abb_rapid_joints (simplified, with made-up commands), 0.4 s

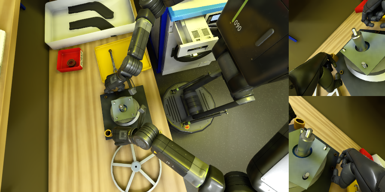R joints 55 23 -80 86 18 -66 73, 541 -64 41, 8 0 -100, 100 -1 8, 9, tips 17 30 107, 18 65 108, 6 43 74, -9 40 66, -21 39 59. L joints 49 39 -71 91 31 -49 46, 539 160 42, 7 -2 -100, -96 26 -8, 9, tips 18 -30 107, 18 -65 107, 6 -44 74, -10 -40 66, -21 -39 59. Torso joints 372. Base. Camera 412 222 710, -2 -31 -95, -97 23 -6
T_ROB_R: MoveAbsJ [54.5,23.3,-80.0,85.8,18.2,-66.3,73.3], v10, fine, tool0;
T_ROB_R: g_MoveTo 9.1;
T_ROB_R: Set_thumb [17.5,29.8,106.7];
T_ROB_R: Set_index [17.9,64.5,107.8];
T_ROB_R: Set_middle [6.4,43.3,74.0];
T_ROB_R: Set_ring [-9.4,39.8,66.2];
T_ROB_R: Set_little [-21.1,39.2,59.4];
T_ROB_L: MoveAbsJ [49.4,39.5,-71.5,90.6,30.6,-48.7,46.0], v10, fine, tool0;
T_ROB_L: g_MoveTo 9.0;
T_ROB_L: Set_thumb [17.6,-30.2,106.7];
T_ROB_L: Set_index [17.8,-64.6,107.4];
T_ROB_L: Set_middle [6.4,-43.8,73.8];
T_ROB_L: Set_ring [-9.8,-40.3,65.8];
T_ROB_L: Set_little [-21.4,-39.0,59.4];
Set_torso [371.9];
Set_base [0.0,0.0,0.0];

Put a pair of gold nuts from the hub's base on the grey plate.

T_ROB_R: MoveAbsJ [53.5,22.3,-80.1,83.9,17.0,-65.4,73.9], v20, fine, tool0;
T_ROB_R: Set_thumb [17.5,29.9,106.9];
T_ROB_R: Set_middle [6.4,43.2,74.0];
T_ROB_R: Set_little [-21.0,39.3,59.4];
T_ROB_L: MoveAbsJ [49.0,39.0,-71.9,89.4,30.2,-47.2,45.1], v20, fine, tool0;
T_ROB_L: g_MoveTo 9.2;
T_ROB_L: Set_thumb [17.6,-30.0,106.7];
T_ROB_L: Set_index [17.8,-64.5,107.3];
T_ROB_L: Set_middle [5.7,-43.9,74.3];
T_ROB_L: Set_ring [-9.8,-39.8,65.0];
T_ROB_L: Set_little [-20.7,-38.3,58.6];
Set_base [0.0,-0.1,0.0];
